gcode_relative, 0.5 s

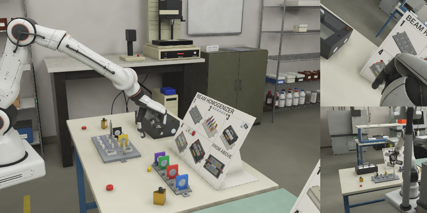R 621 -250 111, -5 1 -100, 97 -25 -5, 35, tips 22 28 177, 21 105 178, 9 62 105, -14 57 94, -30 55 85. Camera -135 -1315 625, 58 76 -29, 80 -60 0

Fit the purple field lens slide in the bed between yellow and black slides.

G91 G1 X-26.7 Y-95.5 Z-22.8 A0.8 B0.9 C-0.1 S34.4
